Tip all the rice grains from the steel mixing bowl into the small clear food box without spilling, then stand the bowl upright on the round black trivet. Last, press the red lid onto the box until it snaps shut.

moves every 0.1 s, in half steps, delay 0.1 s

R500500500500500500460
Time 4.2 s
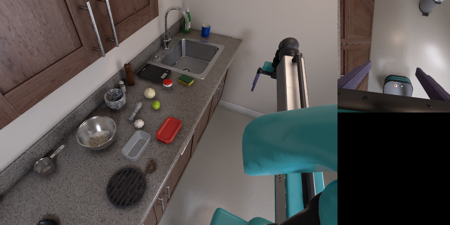C548 R626678442500600500588500453128e620613419

R482500498502498500460
R456500495504496499460
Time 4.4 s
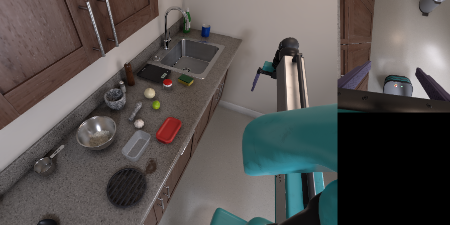C548 R626678442500600500589500453128e620613419

R428502493508496500500
R408502490510498500460
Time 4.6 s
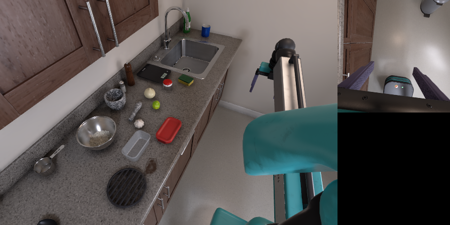C548 R620678442501600502589501455101e616613417

R398502490512502501466
R394502489514504503500
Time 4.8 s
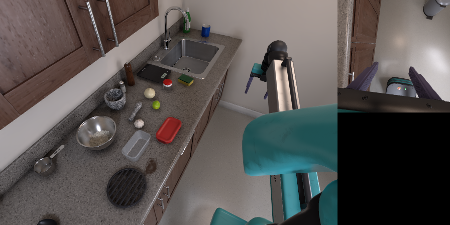C548 R609678441500600506589503455088e607613413

R392502489513506505500
R394502489513510507500
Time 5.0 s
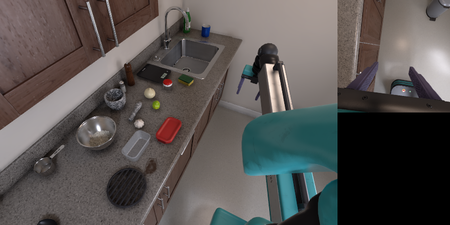C548 R598678440500599512589506454080e597614408

R394502489512512509500
R392500489512512511500
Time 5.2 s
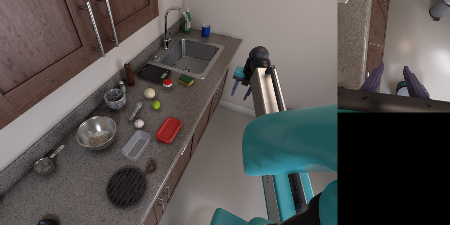C548 R586679438498599516586510451056e588615404

R392500489510512510500
R392502487508514512500
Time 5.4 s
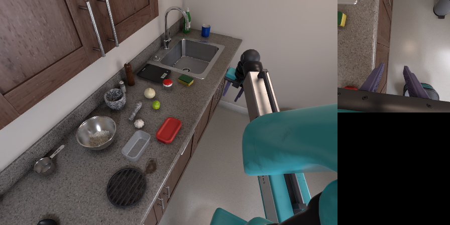C548 R577679438496598520584514448056e580616399

R392502487507516514500
R392502487507516516500
